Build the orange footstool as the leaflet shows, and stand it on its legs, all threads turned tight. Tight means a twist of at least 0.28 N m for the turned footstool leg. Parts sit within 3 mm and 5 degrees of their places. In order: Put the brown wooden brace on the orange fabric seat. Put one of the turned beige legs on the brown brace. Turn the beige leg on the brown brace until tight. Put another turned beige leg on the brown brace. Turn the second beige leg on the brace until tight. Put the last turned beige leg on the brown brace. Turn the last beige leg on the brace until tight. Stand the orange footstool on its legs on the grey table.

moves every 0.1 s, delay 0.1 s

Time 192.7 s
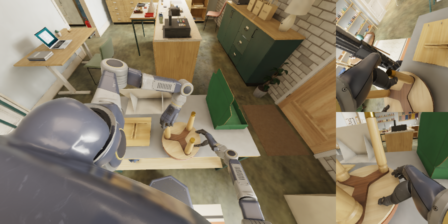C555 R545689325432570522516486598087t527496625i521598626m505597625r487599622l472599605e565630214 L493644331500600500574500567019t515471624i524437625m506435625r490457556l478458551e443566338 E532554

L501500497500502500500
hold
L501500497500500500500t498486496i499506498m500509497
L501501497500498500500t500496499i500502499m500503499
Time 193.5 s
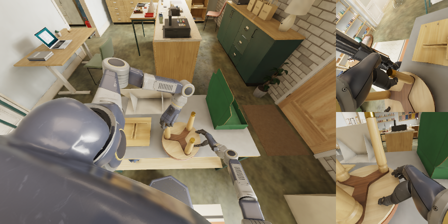C555 R545689325432570522516486598086t527496625i521598626m505598625r487599622l472599605e565630215 L493644331500600500555500583024t515473624i525434625m506433626r490457556l478458551e436568336 E532554

L498501499500449500500i500498500
L499501499500449499500i500498500r500501501l500501501e470512487
L499501499500449499500i500498500r500501502l500500503
L499500499500449500500r500502506l500501503e469510481
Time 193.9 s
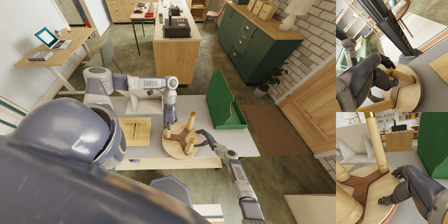C555 R545689325432570521516486598086t527496625i521598626m505598625r487599622l472599605e565630214 L493644331500600500479500598031t515476624i524431625m506430626r490457556l478459552e418572328 E532554

L499500499500449500500r500501504l501502506e471505480
L499501499500449500500i500499500r500501507
L499501499500450500500r500501505l500500503e477499480
L499501498500452499500r500501503l500500502
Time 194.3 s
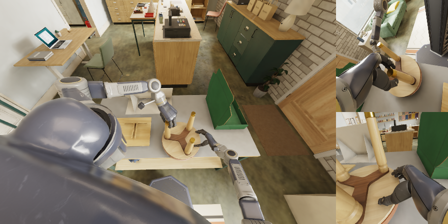C555 R545689325432570521516486598086t527496625i521598626m505598625r487599622l472599605e565630215 L493644331500600500416500554031t515476624i524430625m506429626r490459564l479461558e401572315 E532554

L499502499501455500500r500500501e490478495
L499501499501462500500e502468508
L500501498500469500500e507483510
L501501497500473500500e502514501
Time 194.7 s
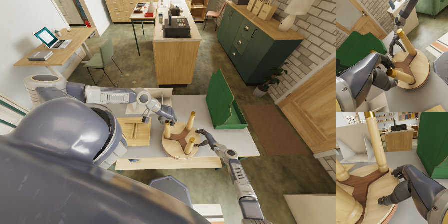C555 R545689325432570521516486598086t526497625i521598626m505598625r487599622l472599605e565630215 L493644331500600500400500493032t515476624i524430625m506429626r490460566l478461559e395561311 E532554

L500501497500473500500e498539491
L499501497500468500500
L499502498500464500500
L499502500501460501500
